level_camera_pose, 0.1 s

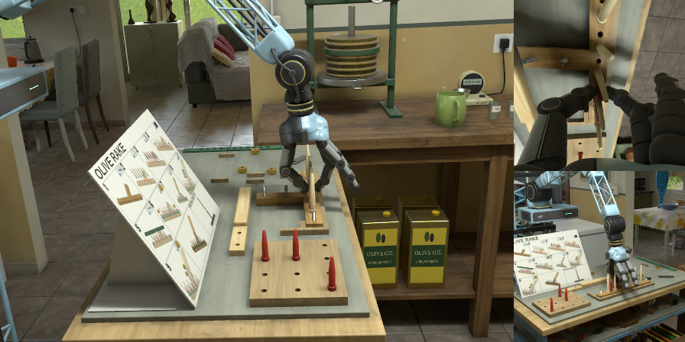R 105 485 1225, 11 99 0, 99 -11 -3, 9, tips 0 -17 175, 30 99 175, 0 15 178, -30 99 175. Base. Camera 565, -2 34 94, 100 5 0
R526621556511599500599489497009t500500500i500500500m500500500r500500500 B500500500

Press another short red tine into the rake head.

R526618556510599500599489497017t500494500i500508495m500506500r500508495
